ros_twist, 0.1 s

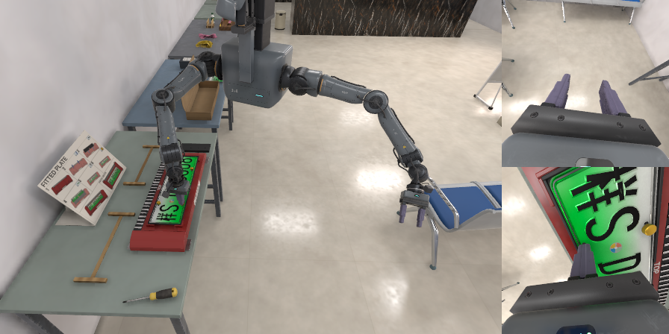R 579 -126 96, -1 0 -100, 22 -97 0, 0. L 355 845 177, 79 7 -61, 9 -100 0, 56. Base. Camera 1284 530 1100, -70 -30 -66, -40 92 1

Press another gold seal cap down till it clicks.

right_twist: {linear: {x: -0.056, y: -0.020, z: 0.060}, angular: {x: 0.08, y: 0.00, z: -0.08}}
right_gripper: {position: 0.000}
left_twist: {linear: {x: 0.000, y: 0.000, z: 0.000}, angular: {x: 0.00, y: 0.00, z: 0.00}}
left_gripper: {position: 0.056}
cmd_vel: {linear: {x: 0.000, y: 0.000}, angular: {z: 0.00}}
